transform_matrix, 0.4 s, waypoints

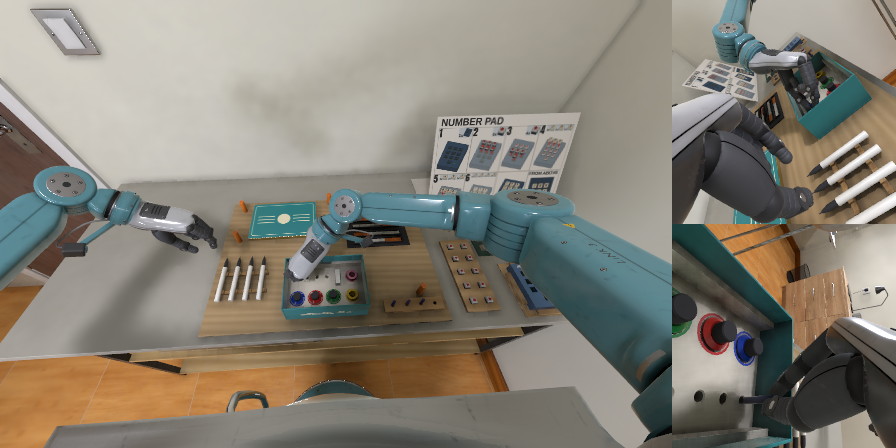R 402 78 875, 23 41 -88, -81 58 5, 0, tips 15 38 124, 16 56 126, 6 45 64. L 436 275 953, 2 -20 -98, -7 98 -20, 17, tips 15 -25 125, 15 -70 125, 6 -43 74. Base. Camera 132 -5 1392, 62 -4 -78, -6 -100 0
right matrix: -0.531 -0.815 0.234 0.402 -0.706 0.578 0.411 0.078 -0.470 0.053 -0.881 0.875; gripper: 0.000; thumb: 0.015 0.038 0.124; index: 0.016 0.056 0.126; middle: 0.006 0.045 0.064
left matrix: -0.998 -0.066 0.015 0.436 -0.068 0.978 -0.197 0.275 -0.002 -0.197 -0.980 0.953; gripper: 0.017; thumb: 0.015 -0.025 0.125; index: 0.015 -0.070 0.125; middle: 0.006 -0.043 0.074
base: 0.000 0.000 0.000

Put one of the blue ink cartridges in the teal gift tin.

right matrix: -0.530 -0.815 0.235 0.402 -0.706 0.578 0.410 0.078 -0.470 0.052 -0.881 0.862; thumb: 0.016 0.047 0.122; index: 0.017 0.048 0.123
left thumb: 0.015 -0.025 0.124; index: 0.015 -0.069 0.125
